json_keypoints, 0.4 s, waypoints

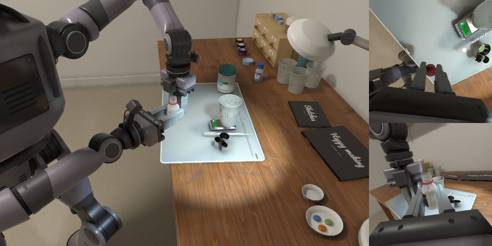R 358 333 149, 14 99 1, 99 -14 -1, 29. L 303 416 89, -1 0 -100, 100 -7 -1, 22. Camera 791 -167 606, -50 63 -60, 78 62 0
{"right": {"points": [341.5, 213.7, 147.2, 334.3, 335.9, 148.9, 382.5, 329.1, 148.2]}, "left": {"points": [303.7, 415.5, 208.8, 323.6, 414.1, 88.6, 281.4, 417.1, 89.0]}}

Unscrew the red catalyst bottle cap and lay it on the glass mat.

{"right": {"points": [341.5, 213.6, 147.4, 348.0, 333.9, 148.8, 368.7, 330.9, 148.5]}, "left": {"points": [302.5, 415.3, 144.4, 311.3, 412.9, 24.3, 291.7, 417.2, 24.5]}}
